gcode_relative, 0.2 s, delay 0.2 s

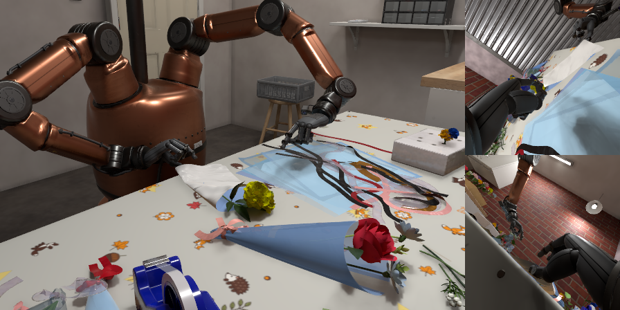R 349 -121 778, 80 41 -43, 38 20 90, 12, tips 12 22 104, 13 56 105, 5 37 62, -8 34 55. L 556 62 810, 0 -42 -91, 1 91 -42, 0, tips 27 -65 80, 24 -92 102, 4 -34 54, -9 -32 49. Camera 1054 -745 1148, -62 70 -35, 74 67 1

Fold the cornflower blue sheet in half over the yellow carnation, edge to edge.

T1 G91 G1 X6.7 Y22.4 Z0.7 A0.0 B0.0 C0.0 S12.1
